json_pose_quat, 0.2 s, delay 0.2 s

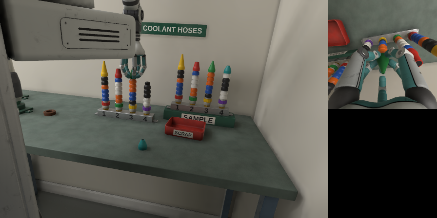R 455 292 1074, 0 0 -100, 51 86 0, 26, tips 0 -20 146, 21 -7 146, 13 18 146, -12 17 146, -19 -6 146. Base. Camera -85 -428 1231, 68 65 -33, 70 -71 6
{"arm": {"position": [0.455, 0.292, 1.074], "rotation": [0.001, 0.264, 0.964, 0.001], "gripper": 0.026, "thumb": [0.000, -0.020, 0.146], "index": [0.021, -0.007, 0.146], "middle": [0.013, 0.018, 0.146], "ring": [-0.012, 0.017, 0.146], "little": [-0.019, -0.006, 0.146]}, "base": [0.000, 0.000, 0.000]}

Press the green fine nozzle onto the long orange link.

{"arm": {"position": [0.453, 0.292, 1.057], "gripper": 0.011, "thumb": [0.000, 0.002, 0.132], "index": [-0.009, 0.003, 0.125], "middle": [-0.006, -0.006, 0.126], "ring": [0.006, -0.009, 0.125], "little": [0.009, 0.002, 0.126]}}
